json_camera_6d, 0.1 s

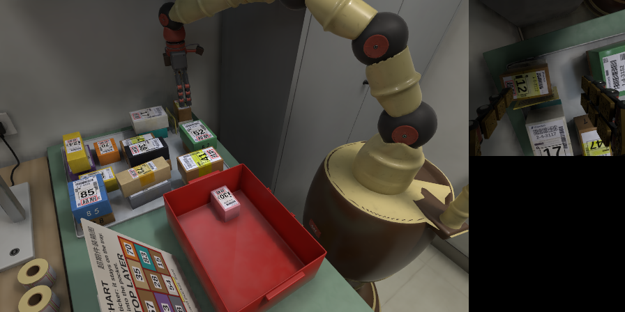R -197 -230 1045, 0 76 65, 31 62 -72, 97. Base. Camera 672, 5 -76 -65
{"arm": {"position": [-0.197, -0.230, 1.045], "rotation": [0.952, -0.200, 0.234, 0.308, 0.621, -0.721], "gripper": 0.097}, "base": [0.000, 0.000, 0.000]}

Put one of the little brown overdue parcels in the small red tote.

{"arm": {"position": [-0.211, -0.248, 1.068], "rotation": [0.921, -0.253, 0.295, 0.388, 0.618, -0.684], "gripper": 0.097}, "base": [0.000, 0.000, 0.000]}
